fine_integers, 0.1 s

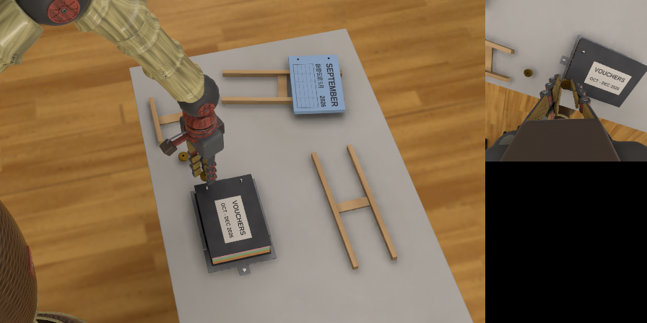R 600 131 97, 1 1 -100, 39 -92 -1, 23. Base. Camera 481 -736 1455, 13 54 -83, 97 -24 -1
60022,13058,9732,-30716,-6157,-124,2287,0,0,0

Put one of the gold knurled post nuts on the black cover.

59905,12384,9393,-30641,-6817,150,1401,-14,-11,-2
